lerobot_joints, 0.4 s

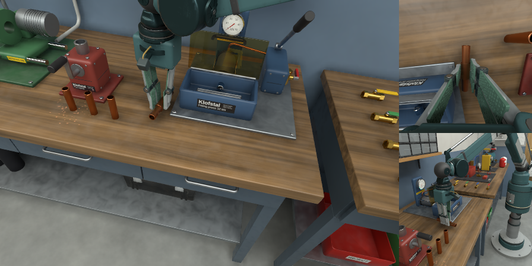R joints -22 51 116 0 90 75, 1009 394 47, 0 0 -100, 80 61 0, 25. Torso joints 168. Camera 471 652 528, 54 -43 -72, -55 -83 7
{"j1.pos": -21.9, "j2.pos": 51.2, "j3.pos": 115.6, "j4.pos": 0.0, "j5.pos": 90.1, "j6.pos": 74.6, "grip.pos": 16, "t1.pos": 167.6}

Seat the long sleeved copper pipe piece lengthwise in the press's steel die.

{"j1.pos": -21.9, "j2.pos": 48.0, "j3.pos": 110.5, "j4.pos": -0.1, "j5.pos": 90.0, "j6.pos": 86.1, "grip.pos": 0, "t1.pos": 167.7}
